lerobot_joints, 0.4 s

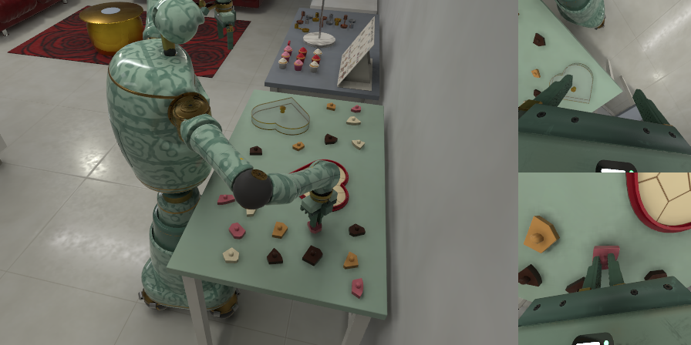R joints 100 85 -117 108 -120 81 -102, 367 -465 909, 0 0 -100, 97 23 0, 13. L joints 169 60 -137 123 164 -113 86, 334 299 1220, 0 0 -100, 0 100 0, 110. Torso joints 358. Base. Camera -114 -1129 1842, 29 68 -67, 92 -38 1
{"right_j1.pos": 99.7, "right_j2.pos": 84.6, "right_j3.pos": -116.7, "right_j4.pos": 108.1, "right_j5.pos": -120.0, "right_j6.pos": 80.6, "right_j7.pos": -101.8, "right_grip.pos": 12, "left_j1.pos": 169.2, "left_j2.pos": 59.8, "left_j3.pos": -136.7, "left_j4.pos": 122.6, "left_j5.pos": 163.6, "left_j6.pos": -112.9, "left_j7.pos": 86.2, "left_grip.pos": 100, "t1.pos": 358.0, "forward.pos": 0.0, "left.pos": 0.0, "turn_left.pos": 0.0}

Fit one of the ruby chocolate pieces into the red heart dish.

{"right_j1.pos": 104.1, "right_j2.pos": 73.1, "right_j3.pos": -114.5, "right_j4.pos": 104.2, "right_j5.pos": -117.1, "right_j6.pos": 87.5, "right_j7.pos": -86.3, "right_grip.pos": 0, "left_j1.pos": 169.0, "left_j2.pos": 59.9, "left_j3.pos": -136.7, "left_j4.pos": 122.7, "left_j5.pos": 163.5, "left_j6.pos": -112.8, "left_j7.pos": 86.2, "left_grip.pos": 100, "t1.pos": 359.0, "forward.pos": 0.0, "left.pos": 0.0, "turn_left.pos": 0.0}
